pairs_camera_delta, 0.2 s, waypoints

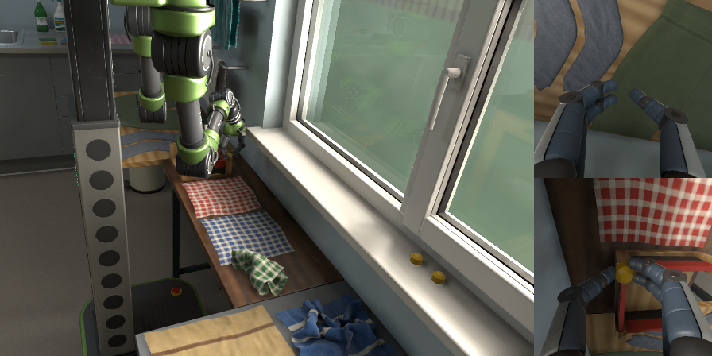R -145 -91 1652, -19 89 42, -82 9 -56, 16, tips 0 -16 144, 12 14 146, -12 19 146. L -532 -385 1940, -10 87 48, -56 -45 70, 16, tips 0 17 146, 12 -15 146, -12 -15 146. Base. Camera 822, 10 -87 -48

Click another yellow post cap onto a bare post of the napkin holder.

R: position x=-1 y=+7 z=+4 grip=-14 thumb thumb_x=+0 thumb_y=+26 thumb_z=-13 index index_x=+0 index_y=-23 index_z=-12 middle middle_x=+0 middle_y=-28 middle_z=-14 | L: position x=+0 y=+0 z=+0 grip=-1 thumb thumb_x=+0 thumb_y=+0 thumb_z=-1 index index_x=+0 index_y=+0 index_z=+0 middle middle_x=+0 middle_y=+0 middle_z=+0 | base forward=+0 left=+0 turn_left=+0.0
